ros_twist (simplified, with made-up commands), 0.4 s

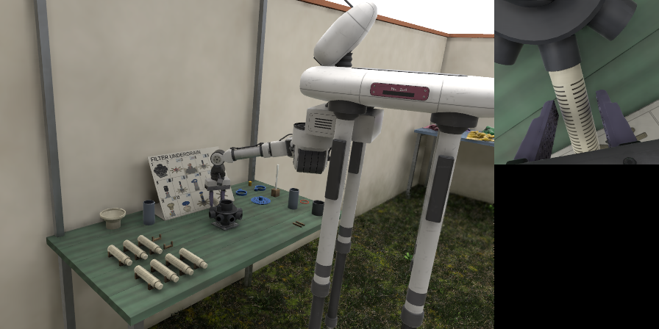R 738 -245 59, 0 1 -100, 64 77 0, 42. Base. Camera -104 1204 744, 42 -87 -28, -89 -45 6

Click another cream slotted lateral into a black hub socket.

twist: {linear: {x: 0.002, y: 0.023, z: 0.122}, angular: {x: 0.00, y: 0.00, z: 0.02}}
gripper: {position: 0.042}
cmd_vel: {linear: {x: 0.000, y: 0.000}, angular: {z: 0.000}}
